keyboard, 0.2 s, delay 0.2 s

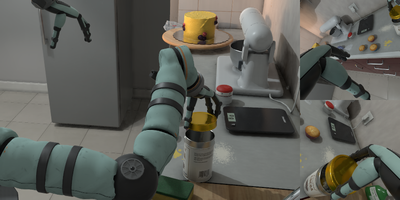R 132 463 842, 3 100 2, 79 -3 61, 80, tips 12 -10 103, 18 84 106, 3 82 106. L -204 293 946, 0 100 0, -79 0 -61, 81, tips 13 10 103, 18 -89 104, 3 -90 105. Camera 636, 0 44 90, 100 0 0

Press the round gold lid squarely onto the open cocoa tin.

R> a3 f19 i7 l3 x15
